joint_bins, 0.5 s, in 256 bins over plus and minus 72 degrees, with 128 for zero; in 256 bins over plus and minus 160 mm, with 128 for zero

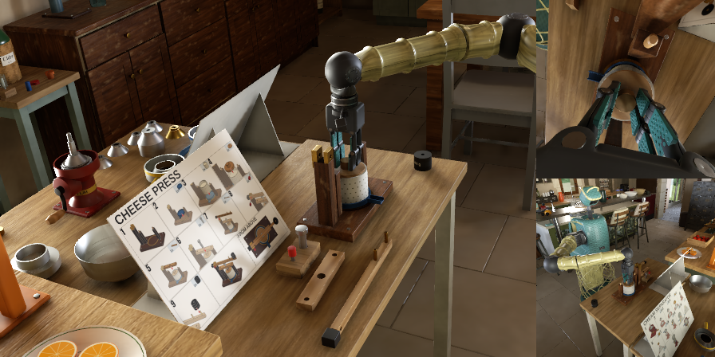R joints 97 42 89 105 96 91 -34, 732 -123 898, 1 2 -100, 99 13 2, 29. Torso joints 508. Camera -75 1129 1681, 57 -67 -48, -79 -60 -11

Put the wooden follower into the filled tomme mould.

127 128 127 128 127 127 128 45 128
